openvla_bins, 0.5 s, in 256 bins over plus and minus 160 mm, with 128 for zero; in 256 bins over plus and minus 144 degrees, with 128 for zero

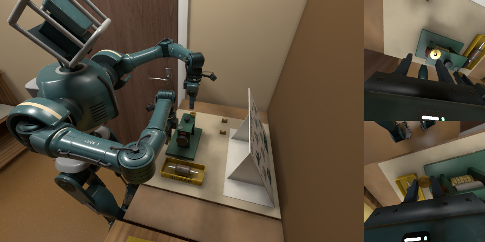R -63 78 839, -3 78 62, 29 -59 75, 31. L 52 -88 918, -1 78 62, -18 61 -77, 60. Base. Camera 715, 2 -78 -63

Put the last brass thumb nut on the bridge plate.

165 60 110 129 88 96 52 125 105 151 129 86 94 139 128 128 128
